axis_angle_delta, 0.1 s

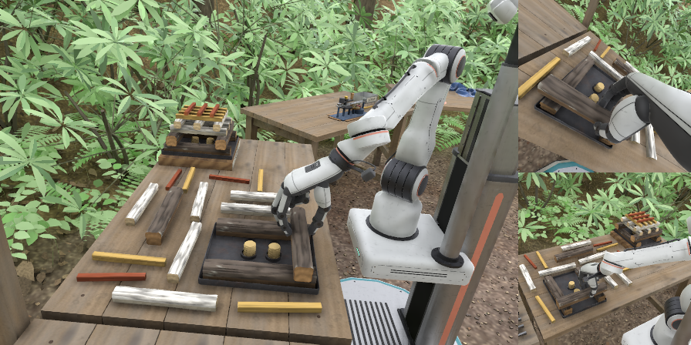R 397 262 82, 0 0 -100, 100 0 0, 38, tips 22 37 176, 33 96 178, 9 96 178, -14 61 80, -31 59 72. Base. Camera 493 1058 600, 2 -91 -42, -100 -5 6

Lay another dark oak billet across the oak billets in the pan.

position: 0.3 -0.1 2.1; gripper: 4.1; thumb: 0.0 0.0 0.0; index: 0.0 0.1 0.0; middle: 0.0 0.1 0.0; ring: 0.0 0.0 0.0; little: 0.1 0.0 0.0
